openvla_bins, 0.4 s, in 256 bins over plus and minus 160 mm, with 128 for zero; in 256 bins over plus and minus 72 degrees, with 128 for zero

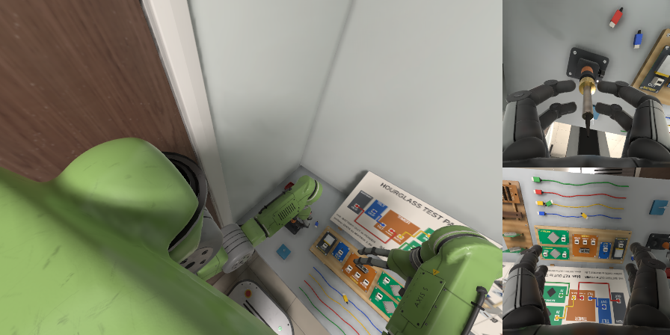R 397 319 514, 0 64 77, -75 -51 43, 126, tips 18 -74 147, 18 74 147, -18 74 147, -18 -74 147. L 192 233 782, 0 64 77, 85 40 -33, 28, tips 18 22 131, 18 -22 130, -18 -21 130, -18 21 131. Base. Camera 834, 0 -64 -77

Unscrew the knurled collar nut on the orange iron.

128 128 128 128 128 128 255 128 128 128 128 128 128 128 128 128 128 128 128 122 122 133 128 174 182 19 128 119 128 128 137 128 128 132 128 128 124 128 128 128 128
